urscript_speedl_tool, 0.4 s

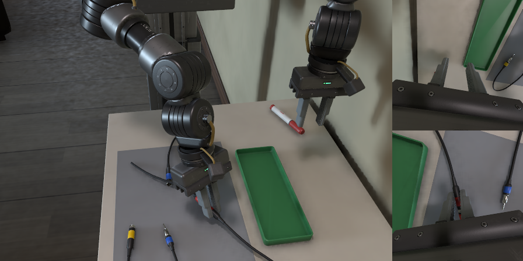R 30 596 476, 22 95 -23, -78 3 -62, 12. L 246 483 628, -3 100 -1, -99 -3 -14, 36. Camera 634, 0 63 77, 100 0 0

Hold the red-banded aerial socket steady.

speedl(in_tool([0.079, -0.022, -0.136, 0.30, 0.11, 0.38]), a=5) # right
rq_move(255) # right
speedl(in_tool([0.068, 0.078, -0.003, -0.37, 0.12, -0.03]), a=5) # left
rq_move(172) # left
